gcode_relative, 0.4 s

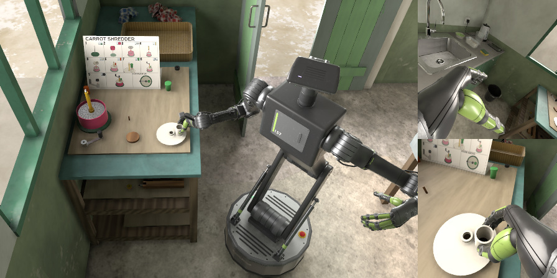R 193 -546 64, 36 -35 -87, -70 -71 -1, 34, tips 15 22 124, 24 71 125, 6 70 125, -10 40 60, -21 40 54. L 231 415 456, 12 -86 -50, -99 -14 1, 96, tips 15 12 123, 21 -106 124, 4 -106 125, -13 -107 122, -28 -104 102. Base. Camera 1107 439 1575, -49 -42 -77, -68 73 3

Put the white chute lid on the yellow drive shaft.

T1 G91 G1 X3.1 Y-3.4 Z32.9 A0.0 B0.0 C1.7 S19.1
T1 M100 (thumb) -0.8 -3.6 1.8
T1 M100 (index) 0.2 1.3 1.0
T1 M100 (middle) 0.3 2.2 1.0
T1 M100 (ring) 0.1 0.9 -1.2
T1 M100 (little) -0.6 1.0 -2.5
